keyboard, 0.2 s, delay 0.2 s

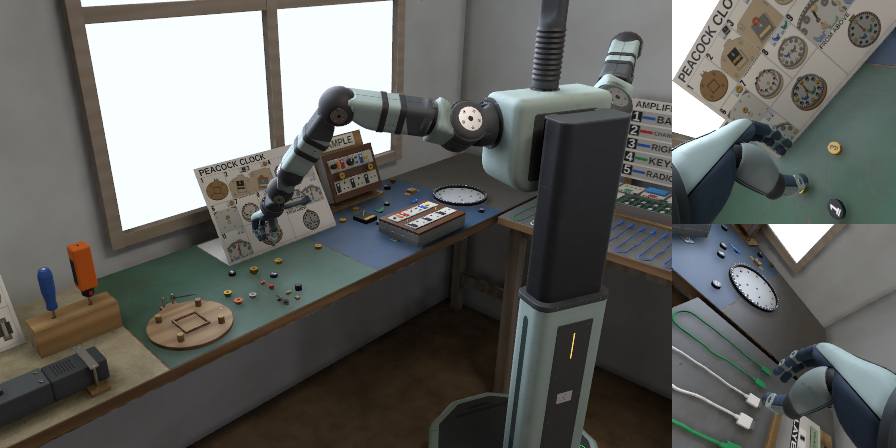R 759 685 1908, 0 100 1, -51 -1 86, 25, tips 13 21 104, 20 58 106, 5 58 105, -8 34 56. L -209 706 1519, 1 100 0, 67 -1 -74, 37, tips 12 -14 104, 20 -64 105, 5 -64 105, -8 -34 56. Base. Camera 800, -1 40 92, 100 2 0

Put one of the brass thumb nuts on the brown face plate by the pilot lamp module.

R> a1 L> a9 f11 s6
